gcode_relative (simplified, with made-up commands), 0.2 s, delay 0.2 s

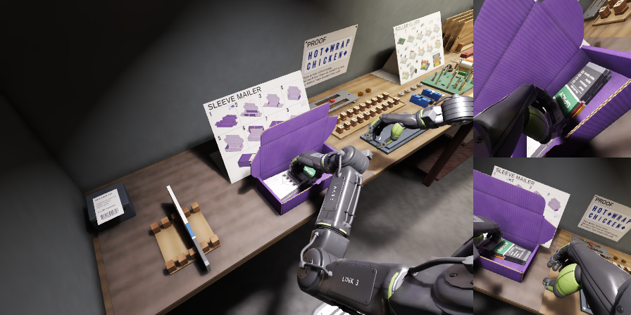R 430 -251 942, 16 34 -93, 99 -5 16, 22, tips 15 28 124, 21 65 125, 4 65 126, -13 66 121, -27 68 109. L 501 -21 856, 18 16 -97, -98 12 -17, 35, tips 15 -20 124, 21 -71 125, 4 -70 125, -13 -70 121, -28 -71 109. Base. Camera 116 441 1495, 64 -34 -69, -52 -85 -7

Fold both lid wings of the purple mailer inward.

T1 G91 G1 X0.0 Y0.0 Z0.0 A0.0 B0.0 C0.0 S22.2
T2 G91 G1 X2.2 Y0.6 Z29.5 A0.2 B1.1 C-1.4 S30.7
